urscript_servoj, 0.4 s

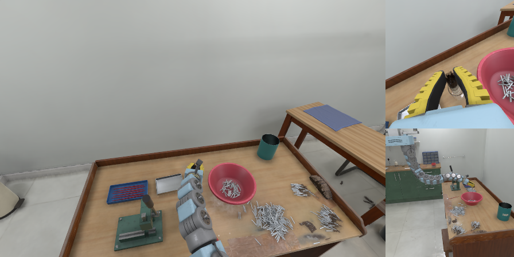R joints -35 6 32 17 18 -15 46, 863 -102 932, 87 -25 -44, -27 -96 0, 18. Torso joints 268. Base. Camera 305 -11 1630, 78 -10 -62, -13 -99 0
servoj([-0.6068, 0.1087, 0.5535, 0.3016, 0.3118, -0.2687, 0.8023])
rq_move(206)
set_torso([0.268])
set_base([0.000, 0.000, 0.0000])

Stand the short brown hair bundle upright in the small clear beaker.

servoj([-0.5325, 0.1221, 0.4834, 0.3072, 0.1349, -0.2530, 0.8270])
rq_move(218)
set_base([0.000, 0.000, 0.0002])
